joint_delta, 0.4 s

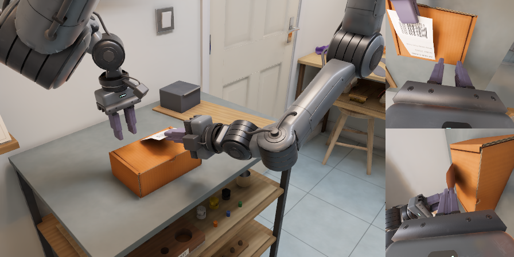R joints 1 12 -81 77 71 -11 -62, 371 -21 123, 96 6 -26, -26 3 -97, 0. L joints 42 11 -55 66 -83 -47 118, 464 53 132, -1 -6 -100, 13 99 -7, 30. Torso joints 707. Base. Camera -131 468 522, 58 -66 -48, -76 -65 -2

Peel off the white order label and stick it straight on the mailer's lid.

R489472505424494530543499 L546394400392551496545500 B500500500
